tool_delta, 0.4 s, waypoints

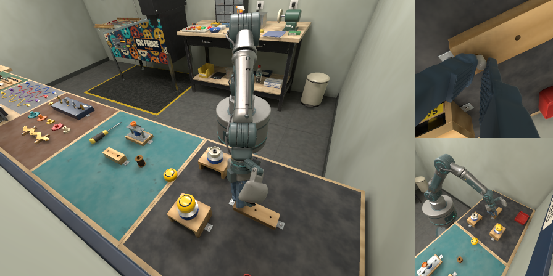R 55 609 321, -5 92 -38, 36 -33 -87, 10. Camera 651, -7 68 73, 100 10 0

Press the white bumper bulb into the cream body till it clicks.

R470420370502495513499
